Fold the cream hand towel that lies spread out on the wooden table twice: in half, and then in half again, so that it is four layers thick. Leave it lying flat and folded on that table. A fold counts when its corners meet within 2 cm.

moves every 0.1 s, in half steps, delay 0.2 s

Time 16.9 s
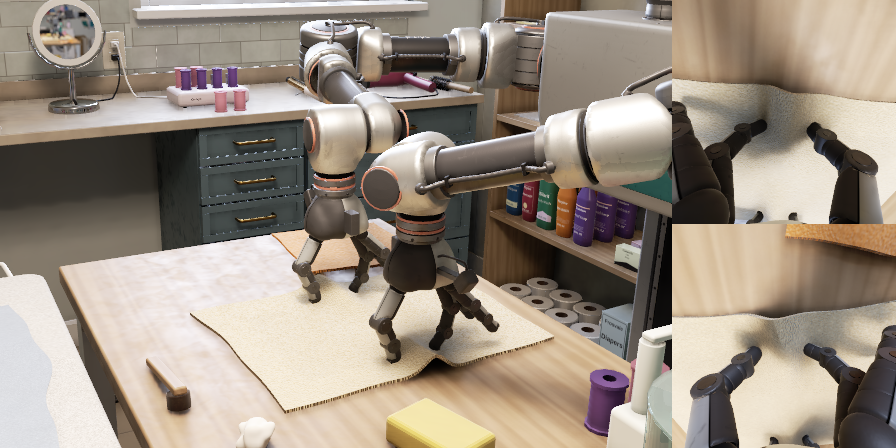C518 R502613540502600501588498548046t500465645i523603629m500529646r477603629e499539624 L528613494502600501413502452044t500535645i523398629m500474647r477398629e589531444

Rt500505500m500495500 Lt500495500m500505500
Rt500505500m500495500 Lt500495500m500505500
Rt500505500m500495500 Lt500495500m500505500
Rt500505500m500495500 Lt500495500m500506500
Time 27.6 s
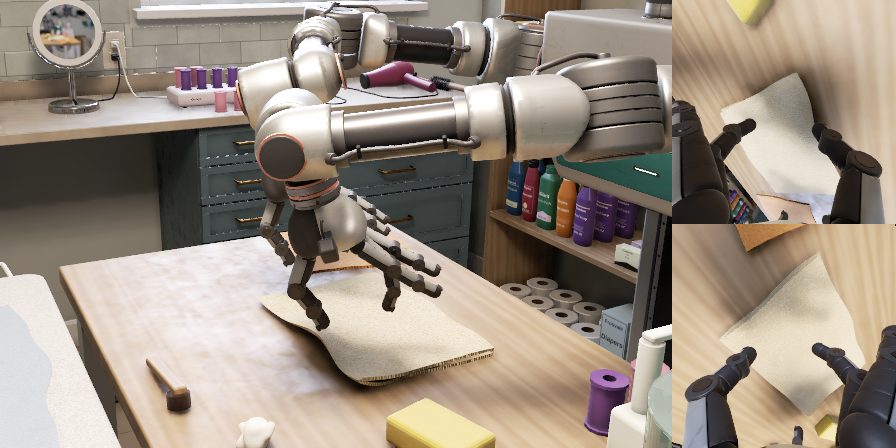C518 R499594536523597499595477481064t500458645i523602629m500540647r477602629e500529619 L506594485527596503406526520065t500543645i523401632m500460647r477397629e571531465

R555482509499552514500 L488482519503550514500
R556482505501552514500 L486482523505550514500
R556486497501552514500 L484486527505550514500
R555488491499552514500 L483488531505550514500
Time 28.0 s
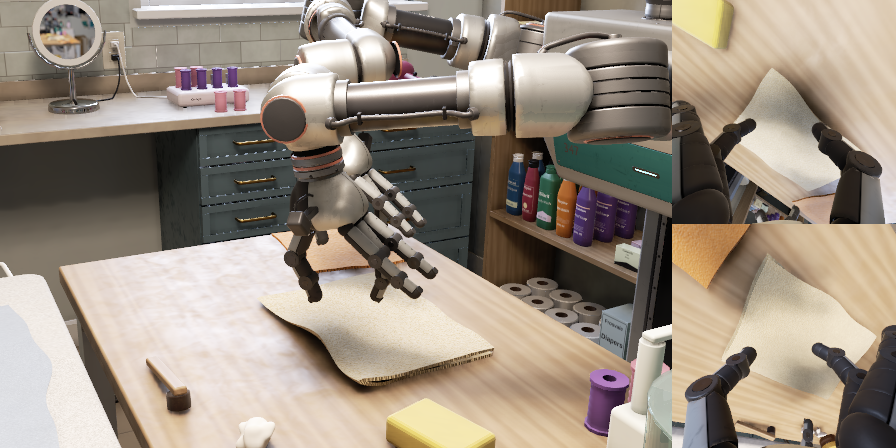C518 R510590537511599492585487449064t500458645i523602629m500540647r477602629e501520627 L503590489518598497416517551065t500543645i523401632m500460647r477397629e572527464

R554490485499552514500 L481490536505550514500
R554494481501552514500e514464459 L478492540505550514500
R549496472501542512500e517466445 L474496544503540512500
R543498466499528508500 L474498546501526508500
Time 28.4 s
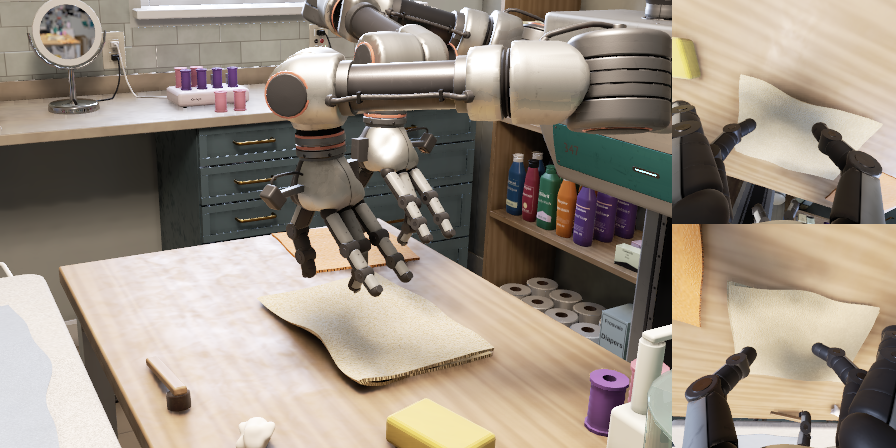C518 R523588534494599491557496418064t500458645i523602629m500540647r477602629e503513621 L498588498504600496444506582065t500542645i523401632m500460647r477397629e571525465

R531500467500514504500 L476502542502514504500
R520500474 L479502534
R510500483 L488500521
hold
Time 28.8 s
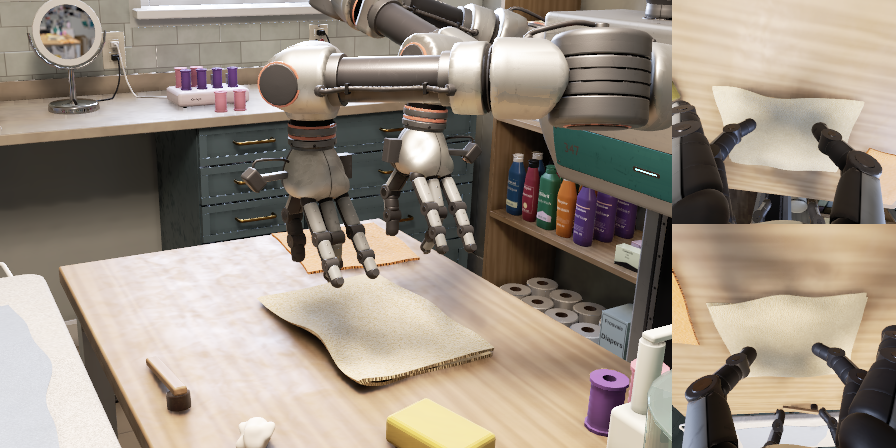C518 R528588527490599492549498413064t500458645i523602629m500540647r477602629e506510611 L494588506501600497452504587065t500542645i523401632m500460647r477397629e568526472

L500500502
L500500500
R500502500 L500502500
R500510500 L502520498
R498518498 L506542497
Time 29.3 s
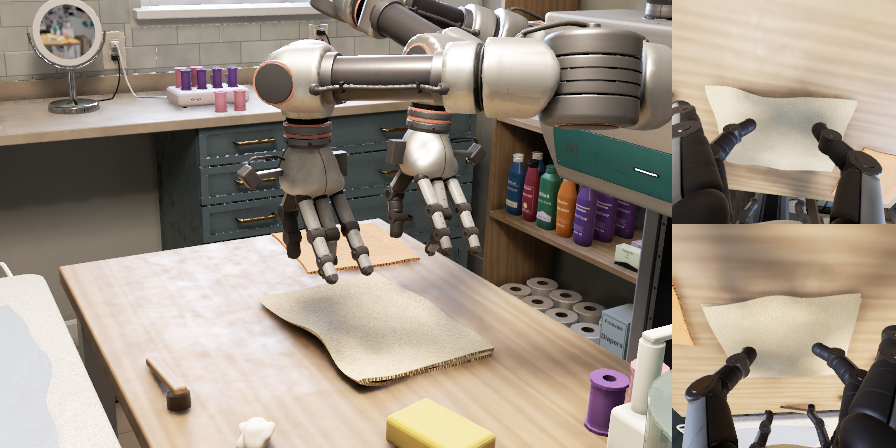C518 R529588527490599492549498413064t500458645i523602629m500540647r477602629e506510610 L493588507501600497451503587065t500542645i523401632m500460647r477397629e567526473

R496526498 L508562495
R496530498498498498500 L508572495500498500500
R498528498 L506568497
R500524500 L502554498
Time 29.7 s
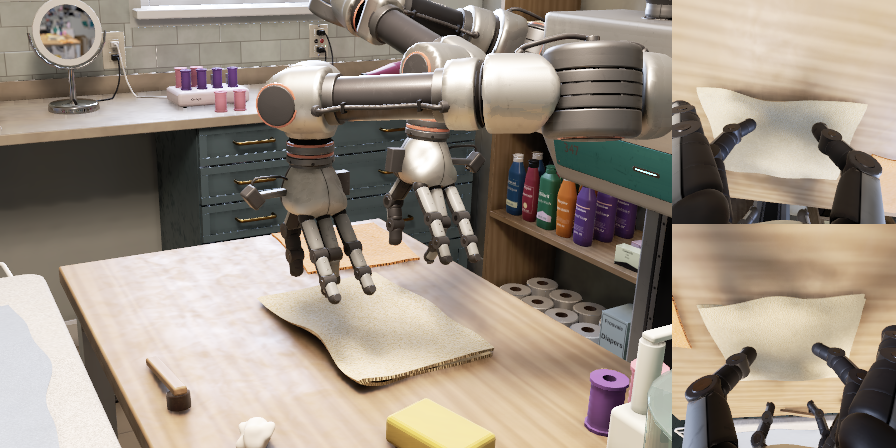C518 R528593526491599491549497413064t500458645i523602629m500540647r477602629e505514610 L495600506501600497451503587065t500542645i523401632m500460647r477397629e567532470

R500516500 L502538500
R500510500 L502524500
R500506500 L502514500
hold
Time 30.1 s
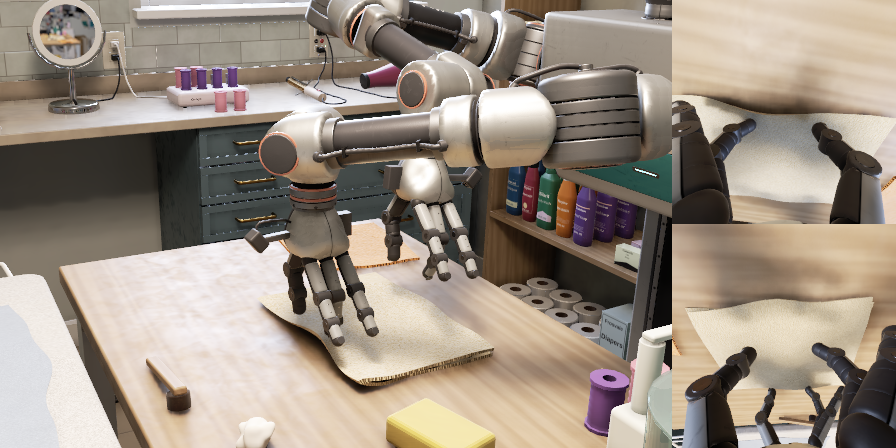C518 R528597526491599491550496413064t500458645i523602629m500540647r477602629e505516609 L495609506501600497450503587065t500542645i523401632m500460647r477397629e567537470

hold
hold
L500500498
L500502498
L500504500
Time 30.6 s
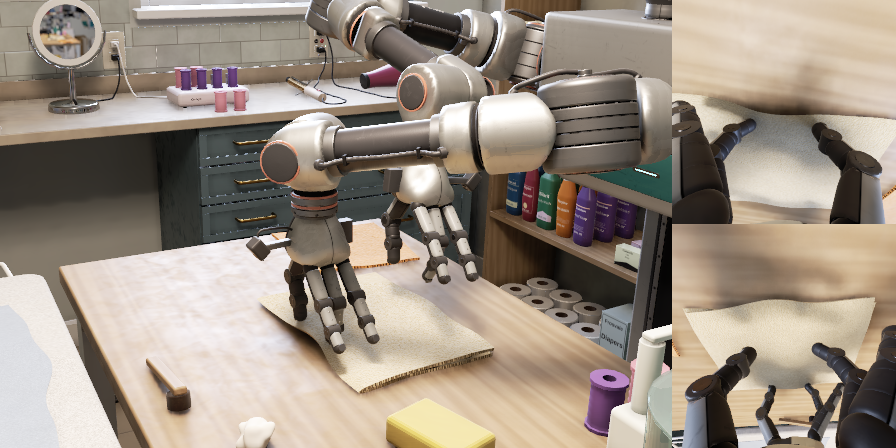C518 R528597526491599491550496413064t500458645i523602629m500540647r477602629e505516609 L495610506501600497450503587065t500542645i523401632m500460647r477397629e567537470

L498504500
L500504500
L500506500
L500506500
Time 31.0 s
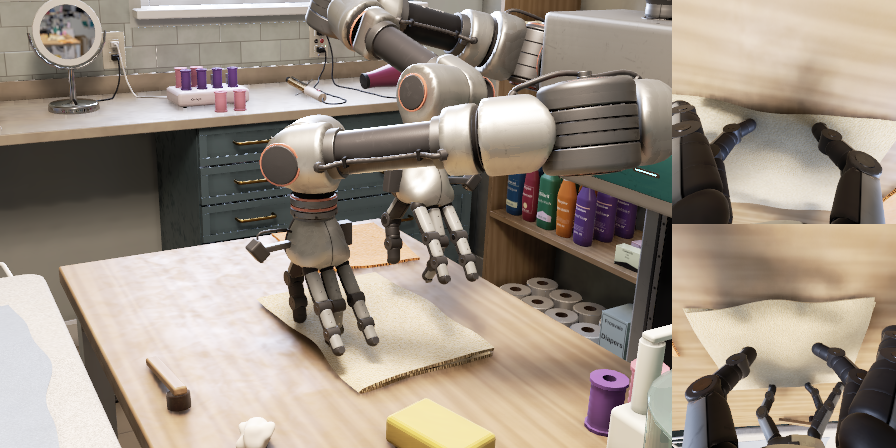C518 R528597526491599491550496413064t500458645i523602629m500540647r477602629e505516609 L495611505501600497450503587065t500542645i523401632m500460647r477397629e567538470

L500506500
L500506500
L500506500t500499499
L500506500
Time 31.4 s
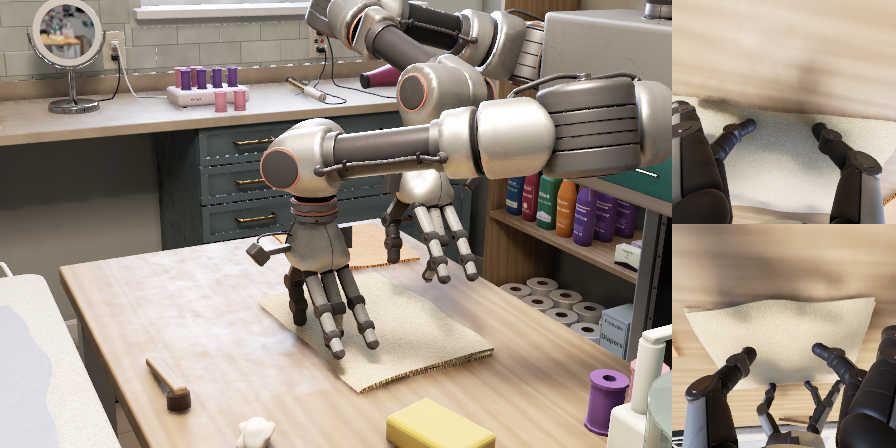C518 R528597526491599491550496413064t500458645i523602629m500540647r477602629e505516609 L495612505501600497450503587065t500542645i523401632m500460647r477397629e567538470

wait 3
Lm500501500
hold
L500506498
Lt500499501
hold
L500506498500500498500
hold
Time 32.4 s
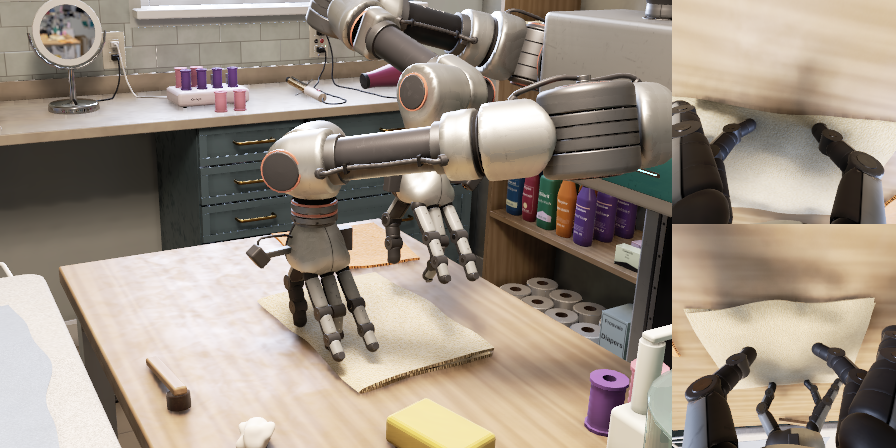C518 R528597526491599491550496413064t500458645i523602629m500540647r477602629e505516609 L495613506501600497450503587065t500542645i523401632m500460647r477397629e567539470

hold
Lt500495500i500496497m500505500
hold
hold
Lt500495500m500505500
